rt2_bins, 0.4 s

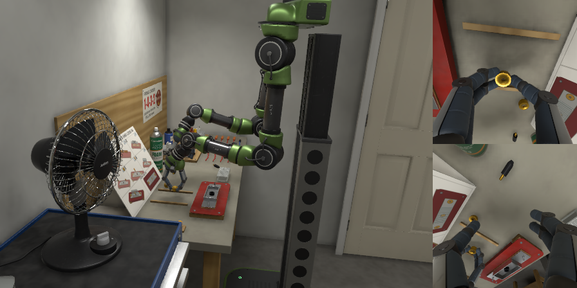R 482 -89 120, 0 0 -100, -71 -71 0, 86, tips 0 -53 146, 12 51 147, -12 50 146. L 472 104 47, 1 0 -100, 100 1 1, 16, tips 0 16 145, 12 -17 147, -12 -17 146. Base. Camera 139 1495 700, 10 -95 -30, -99 -12 4

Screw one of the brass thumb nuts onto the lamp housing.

0 127 128 128 128 128 128 121 128 134 128 128 124 128 128 123 128 63 171 146 130 129 153 253 128 128 128 128 128 128 128 128 128 128 128 128
